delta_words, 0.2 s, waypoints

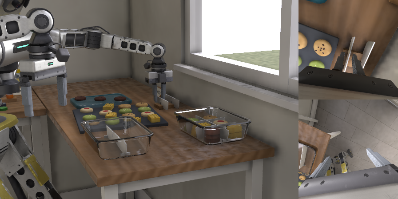R -262 268 1118, 1 100 0, -50 0 -87, 110. L 32 449 1963, 0 100 0, 93 0 37, 24. Base. Camera 1268, -1 22 97, 100 3 0

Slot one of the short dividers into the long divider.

R right 0 L right 0 tipaway 0 B500500500
